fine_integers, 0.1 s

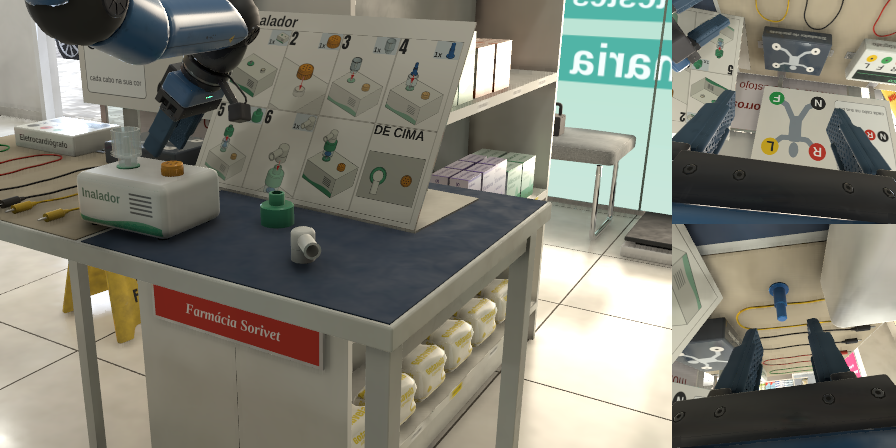R 611 -95 86, 6 57 -82, -99 10 0, 47. L 601 54 295, 55 -17 -82, 29 96 0, 94. Camera -388 -746 349, 89 34 -32, 35 -94 0
61129,-9460,8554,-17654,19562,5535,4676,60058,5408,29512,3767,25058,-1231,9400

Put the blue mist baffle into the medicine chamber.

61378,-8486,7016,-17656,19564,5536,3176,60118,5431,29483,3768,25068,-1231,9400
